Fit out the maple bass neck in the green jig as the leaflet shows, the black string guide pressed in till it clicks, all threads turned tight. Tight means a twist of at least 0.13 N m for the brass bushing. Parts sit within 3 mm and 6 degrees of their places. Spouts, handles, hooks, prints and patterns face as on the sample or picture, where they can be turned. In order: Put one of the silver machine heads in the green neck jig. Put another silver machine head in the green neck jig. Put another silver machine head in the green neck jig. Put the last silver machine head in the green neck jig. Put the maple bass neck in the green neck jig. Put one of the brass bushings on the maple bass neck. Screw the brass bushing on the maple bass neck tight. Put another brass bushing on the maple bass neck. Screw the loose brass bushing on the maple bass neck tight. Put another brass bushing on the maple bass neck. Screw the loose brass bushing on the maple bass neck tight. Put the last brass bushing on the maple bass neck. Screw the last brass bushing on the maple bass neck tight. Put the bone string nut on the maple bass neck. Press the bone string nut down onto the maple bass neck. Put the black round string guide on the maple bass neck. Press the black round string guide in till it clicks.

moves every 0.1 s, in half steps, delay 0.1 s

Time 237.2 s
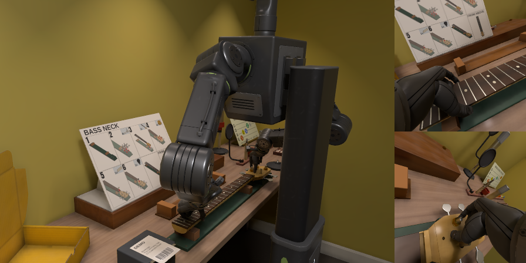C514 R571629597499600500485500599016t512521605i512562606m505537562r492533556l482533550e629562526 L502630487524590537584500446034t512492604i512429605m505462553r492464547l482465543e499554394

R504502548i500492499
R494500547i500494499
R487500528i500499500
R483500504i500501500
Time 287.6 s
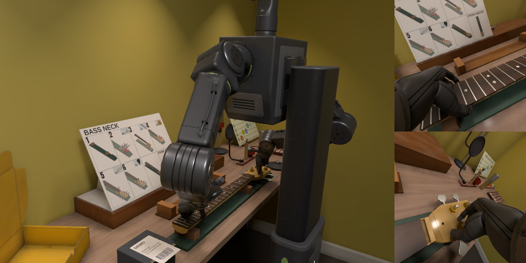C514 R576628591500600500502500600011t514523605i513559606m505537563r491534556l482533550e630560521 L503630487524590537584500446034t512492605i513429605m505462553r492464547l482465543e499554394

R522500505
R523500502i499498499
R524500498i499497499
R522500488i499496499
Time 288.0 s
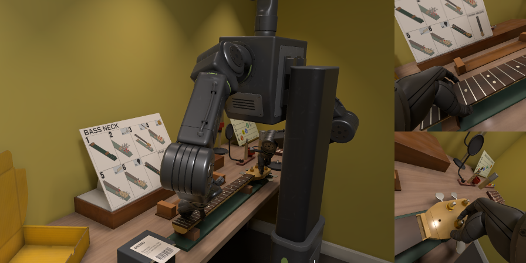C514 R579628591500600500501500600014t513521605i513561606m505537563r491534556l482533550e631558521 L502630487524590537584500446034t512492605i512429605m505462553r492464547l482465543e499554394

R518500491i500495499
R516500521i500494499e512494524
R511500549i501493499
R500500548
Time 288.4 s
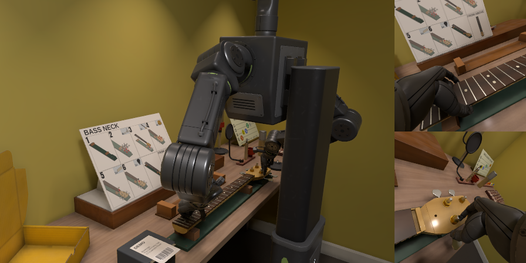C514 R582628591500600500502500600013t513521605i512558605m505536563r491534556l482533550e633556520 L503630487524590537584500446034t512492605i512429605m505462553r492464547l482465543e499554394

R489500528i500499500
R483500504i500502501
R478498495
R477498498
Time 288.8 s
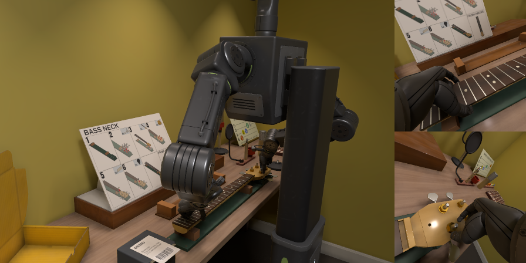C514 R580628595500600500502500600015t511519605i513557605m505536563r491534556l482533550e633557525 L503630487524590537584500446034t512492605i512429605m505462553r492464547l482465543e499554394

R478500504
R480500511t502503499
R484500517
hold
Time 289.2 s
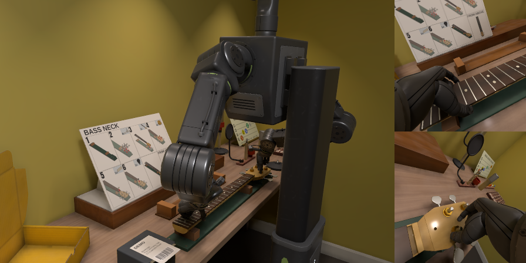C514 R577628596500600500502500600016t512518605i513558606m505536563r491534556l482533550e631559525 L503630487524590537584500446034t513492605i513429605m505462553r492464547l482465543e499554394

Rt501505499
Rt500506499
hold
Rt499506499
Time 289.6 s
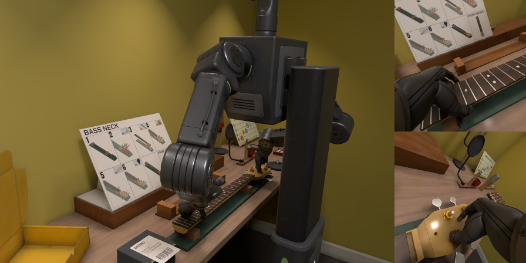C514 R576628597500600500502500600015t514519604i513558606m505536563r491534556l482533550e631561527 L503630487524590537584500446034t513492605i513429605m505462553r492464547l482465543e499554394

hold
Rt498505499
R497500482
R496500452t497504499
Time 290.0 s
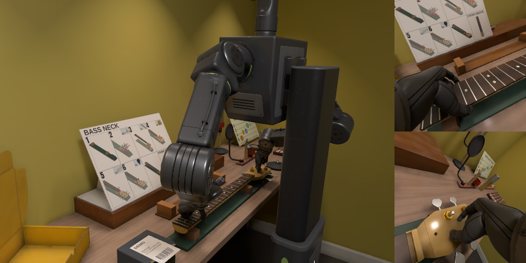C514 R576628597500600500502500600013t515521604i513558606m505536563r491534556l482533550e630561527 L503630487524590537584500446034t513492605i513429605m505462553r492464547l482465543e499554394

R498500445
R507500461t498500500
R513500486t500497501
R519502501t501496501
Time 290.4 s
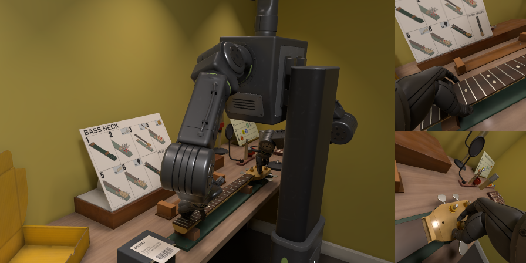C514 R576628590500600501502499600010t512525604i513558606m505536563r491534556l482533550e630559521 L503630487524590537584500446034t513492605i513429605m505462553r492464547l482465543e499554394

R524502504
R525502500i499499499
R525500494e516482498
R521500486
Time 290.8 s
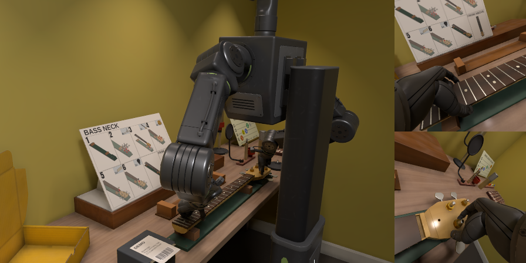C514 R579628591500600501501499600015t513521604i513561606m505537563r491534556l482533550e632558521 L502630487524590537584500446034t512492605i513429605m505462553r492464547l482465543e499554394

R517500504i500495499
R514500538i500494499
R505500550i500493499
R493500539i500498500
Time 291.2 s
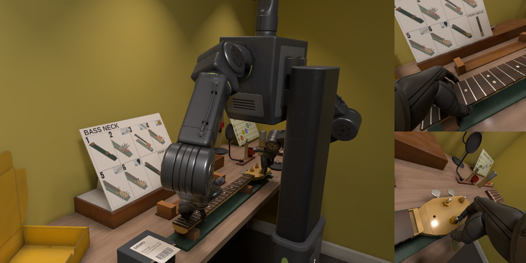C514 R582628592500600500501500600013t513521604i513557605m505536562r491534556l482533550e634556521 L503630487524590537584500446034t513492605i512429605m505462553r492464547l482465543e499554394

R486500516i500501500
R479500499
R478500495t501502500
R477500500
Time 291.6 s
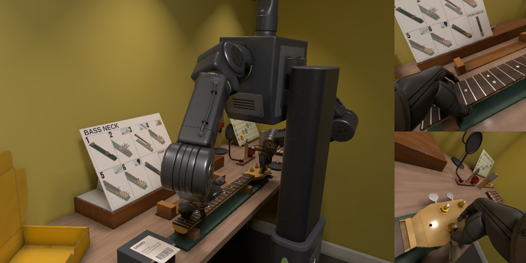C514 R580628596500600500502500600015t511519605i513557605m505536563r491534556l482533550e633558525 L503630487524590537584500446034t512492605i512429605m505462553r492464547l482465543e499554394

R479500507t502503500
R481500515
R484500496t502504499
R486500462t502505499e495498474
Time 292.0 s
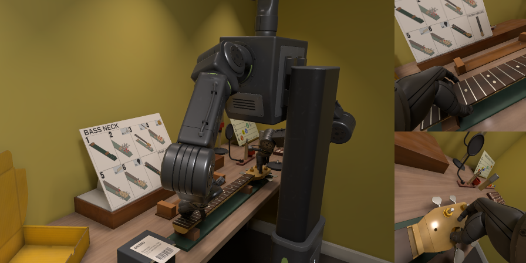C514 R577628596500600500502500600016t512518605i513557605m505537563r491534556l482533550e631560526 L503630487524590537584500446034t513492605i513429605m505462553r492464547l482465543e499554394

R493500450t501506499
R505500462t500502500
R515500486t499499500
R521500501
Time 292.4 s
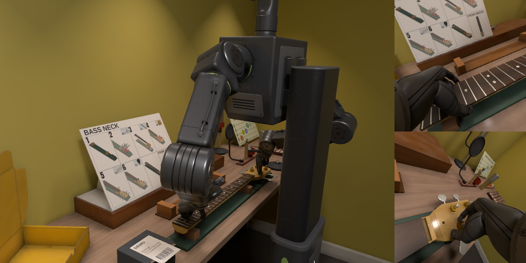C514 R576628590500600501501499600012t514523604i513559605m505537563r491534556l482533550e631559522 L503630487524590537584500446034t512492605i513429605m505462553r492464547l482465543e499554394

R524502504i500498500
R525502500
R523500494i500496500
R519500487
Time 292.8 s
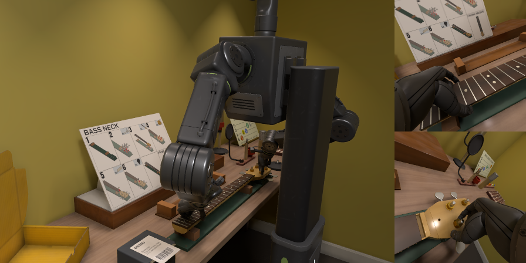C514 R579628591500600500501500600015t513521604i513561606m505537563r491534556l482533550e632557522 L502630487524590537584500446034t512492605i512429605m505462553r492464547l482465543e499554394

R517500504i500494499
R514500538i500493499
R507500550i500492499
R495500538i500497499
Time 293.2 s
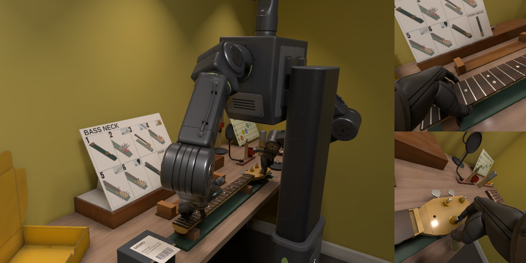C514 R582628592500600500501500600012t513521604i513557605m505536563r491534556l482533550e634556521 L503630487524590537584500446034t512492605i512429605m505462553r492464547l482465543e499554394

R486500516i500501500
R479500499i500503500
R477500498t501501500
R478500502t502502500
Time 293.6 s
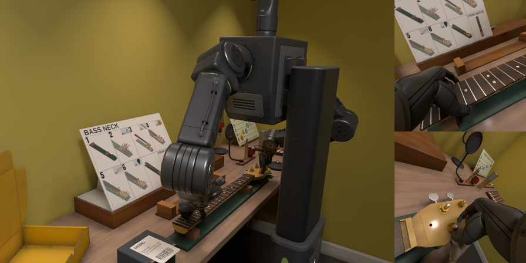C514 R580629595500600500502500600014t511519604i513557605m505537563r491534556l482533550e633558525 L503630487524590537584500446034t512492605i512429605m505462553r492464547l482465543e499554394

R479500507
R481500513e493510520
R484500496t503504500
R486500462t502505500
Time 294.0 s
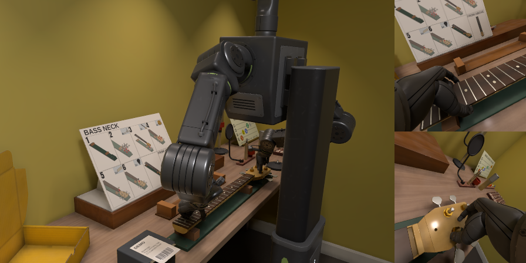C514 R577629596500600500502500600016t512518605i513558605m505537563r491534556l482533550e631560526 L503630487524590537584500446034t513492605i513429605m505462553r492464547l482465543e499554394

R493500450t501505500
R505500462t500501500
R515500486t499499500
R521500503
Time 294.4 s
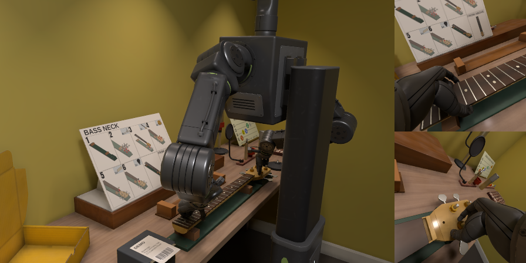C514 R576629591500600500502500600012t514523605i513558605m505537563r491534556l482533550e631559522 L503630487524590537584500446034t512492605i512429605m505462553r492464547l482465543e499554394

R524502504
R525500500i499497500
R523500492
R519500487i500495500
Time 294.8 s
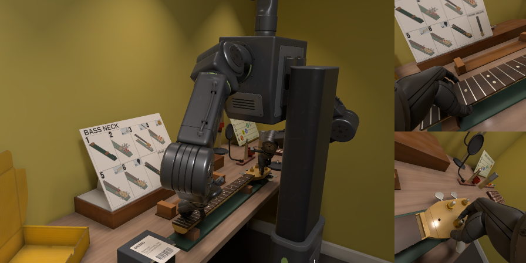C514 R579629591500600500501500600015t513521605i512561606m505537563r491534556l482533550e632557522 L502630487524590537584500446034t512492605i512429605m505462553r492464547l482465543e499554394

R518500506
R514500540i501492499
R507500552
R493500539i500497499
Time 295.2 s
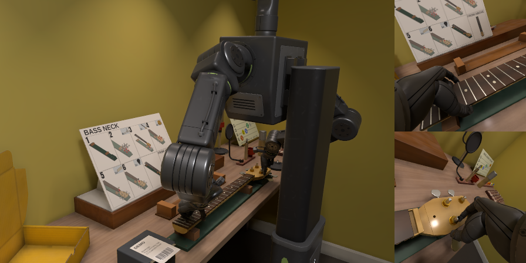C514 R582629592500600500501500600012t513521605i513556605m505536563r491534556l482533550e634556522 L503630487524590537584500446034t512492605i512429605m505462553r492464547l482465543e499554394

R486500516i500501500
R479500499i500503500
R476500496e491510504
R477500500
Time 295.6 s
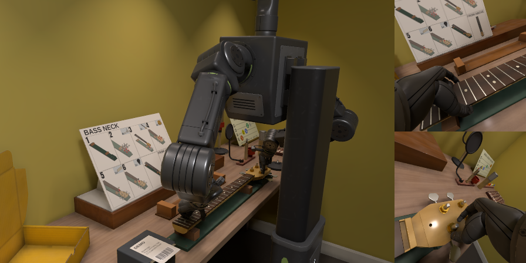C514 R580629595500600500502500600015t511519605i513557605m505537563r491534556l482533550e633558525 L503630487524590537584500446034t512492605i512429605m505462553r492464547l482465543e499554394

R479500507t502503499
R483500513
R484500496t503504499
R486500462t502505499
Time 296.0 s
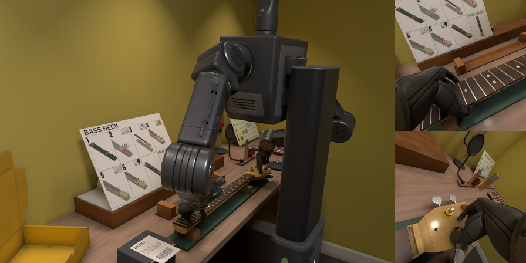C514 R577629596500600500501500600017t512518605i513558605m505537563r491534556l482533550e632559527 L503630487524590537584500446034t513492605i513429605m505462553r492464547l482465543e499554394

R493500450t501506499
R505500464t500502500
R515500486t499499500
R519500503t499498501
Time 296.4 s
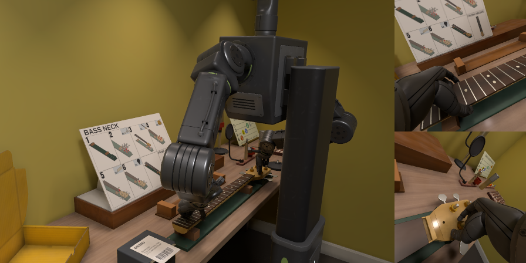C514 R576629590500600501501499600012t514523604i513559605m505537563r491534556l482533550e631559522 L503630487524590537584500446034t513492605i513429605m505462553r492464547l482465543e499554394

R524500504i499499500
R525500500i499497500
R523500492
R519500487
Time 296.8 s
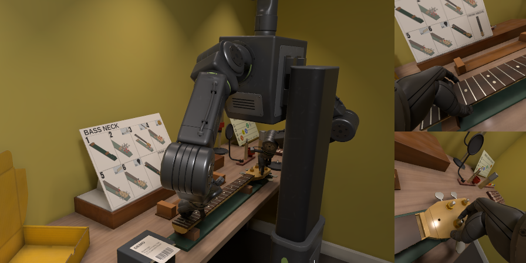C514 R579629591500600500501500600015t513521605i513561606m505537563r491534556l482533550e632557522 L502630487524590537584500446034t512492605i512429605m505462553r492464547l482465543e499554394

R515500486i500494499
R508500490i500493499
R502500493i501492499
Ri501492499
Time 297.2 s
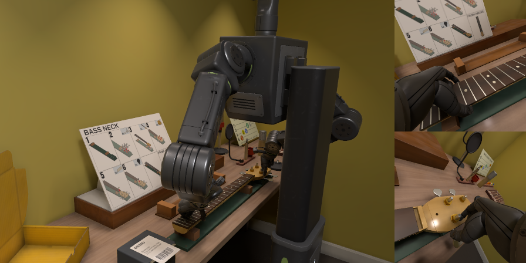C514 R581629589500600500502500600015t513521605i512561606m505537563r491534556l482533550e634555520 L503630487524590537584500446034t512492605i512429605m505462553r492464547l482465543e499554394

hold
Ri501492498
hold
R500500506i501492498
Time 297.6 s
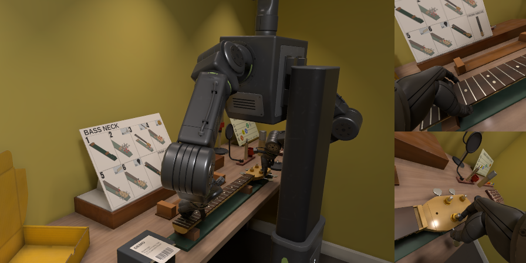C514 R582629589500600500502500600014t513521605i512559606m505536562r491534556l482533550e634555520 L503630487524590537584500446034t512492605i512429605m505462553r492464547l482465543e499554394

R502500532e507504535
R502500557i501494499
R496500550
R489500528i500501500
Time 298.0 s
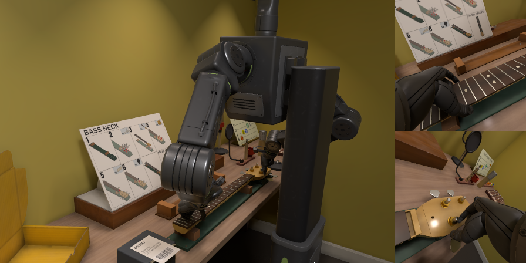C514 R582629593500600500502500600010t513521605i513552604m505536562r491534556l482533550e634556523 L503630487524590537584500446034t513492605i512429605m505462553r492464547l482465543e499554394

R483500506i500504501
R478498495i499505501
R477500498i499504501
R476500504t502502499
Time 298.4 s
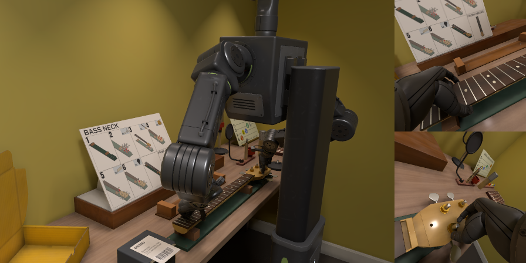C514 R580629595500600500502500600013t511520605i513555605m505537563r491534556l482533550e633557526 L503630487524590537584500446034t512492605i512429605m505462553r492464547l482465543e499554394

R478500512
R482500509t503504499i500501500
R484500479t503505499
R490500453
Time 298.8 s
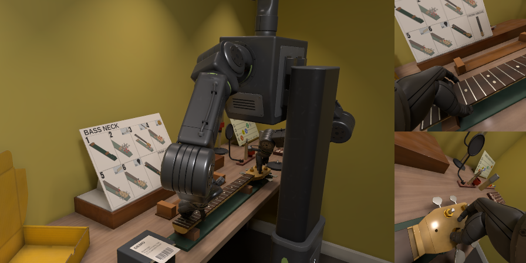C514 R576629596500600500501500600016t513518605i513557605m505537563r491534556l482533550e631560527 L503630487524590537584500446034t513492605i512429605m505462553r492464547l482465543e499554394

R501500454t501504500
R510500475t499500500
R517500496
R522500505t499498500e516486506
